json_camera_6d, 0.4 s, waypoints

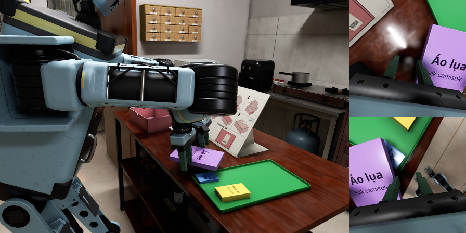R 42 164 829, 12 96 25, -41 28 -87, 41. L 124 115 995, 14 96 25, -41 28 -87, 41. Base. Camera 481, 2 -95 -31
{"right": {"position": [0.042, 0.164, 0.829], "rotation": [0.903, -0.004, -0.430, -0.412, 0.281, -0.867], "gripper": 0.041}, "left": {"position": [0.124, 0.115, 0.995], "rotation": [0.902, -0.021, -0.431, -0.408, 0.285, -0.868], "gripper": 0.041}, "base": [0.000, 0.000, 0.000]}

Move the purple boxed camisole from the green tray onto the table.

{"right": {"position": [-0.027, 0.158, 0.893], "rotation": [0.788, 0.054, -0.613, -0.605, 0.245, -0.757], "gripper": 0.042}, "left": {"position": [0.088, 0.119, 1.038], "rotation": [0.786, 0.036, -0.617, -0.607, 0.235, -0.759], "gripper": 0.042}, "base": [0.000, 0.000, 0.000]}
